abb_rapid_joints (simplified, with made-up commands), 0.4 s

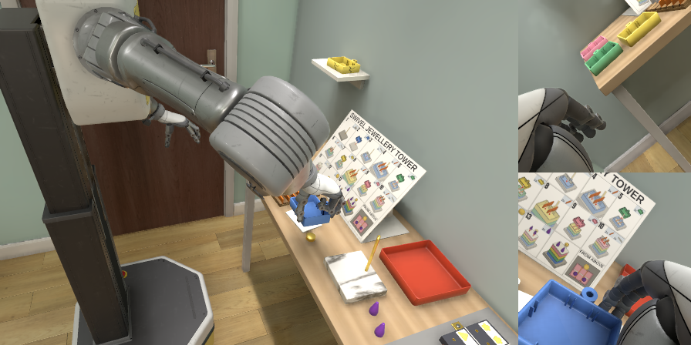R joints 58 85 -107 131 2 -49 109, 489 -345 968, 1 2 -100, 100 -4 1, 69, tips 11 7 134, 26 92 135, 7 92 135, -11 47 60. L joints -50 11 -12 133 1 -39 0, 245 309 834, 13 5 -99, -99 5 -13, 104, tips 9 10 133, 25 -112 135, 7 -113 135, -11 -113 131. Torso joints 862. Base. Camera 101 -895 1550, 31 75 -58, 94 -33 6
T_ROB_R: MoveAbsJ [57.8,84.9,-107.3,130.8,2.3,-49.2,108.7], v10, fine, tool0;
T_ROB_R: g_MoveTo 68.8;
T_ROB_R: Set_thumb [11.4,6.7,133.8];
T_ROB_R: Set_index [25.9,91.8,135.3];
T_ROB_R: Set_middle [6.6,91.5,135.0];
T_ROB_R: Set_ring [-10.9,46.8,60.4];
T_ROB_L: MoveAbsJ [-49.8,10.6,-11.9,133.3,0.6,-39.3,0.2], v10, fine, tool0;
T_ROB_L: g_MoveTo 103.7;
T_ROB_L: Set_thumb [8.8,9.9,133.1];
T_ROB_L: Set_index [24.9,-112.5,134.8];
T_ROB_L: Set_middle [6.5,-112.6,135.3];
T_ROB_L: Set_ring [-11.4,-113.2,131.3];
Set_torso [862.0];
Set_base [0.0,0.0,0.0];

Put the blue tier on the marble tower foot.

T_ROB_R: MoveAbsJ [57.0,97.8,-107.6,125.2,1.4,-31.8,105.6], v300, fine, tool0;
T_ROB_R: g_MoveTo 54.3;
T_ROB_R: Set_thumb [13.4,30.7,131.8];
T_ROB_R: Set_index [24.6,81.0,135.1];
T_ROB_R: Set_middle [5.9,79.5,133.0];
T_ROB_R: Set_ring [-10.9,46.9,60.4];
T_ROB_L: MoveAbsJ [-49.8,10.6,-11.9,133.8,0.5,-39.8,0.3], v10, fine, tool0;
Set_torso [858.9];
Set_base [0.1,0.0,0.0];
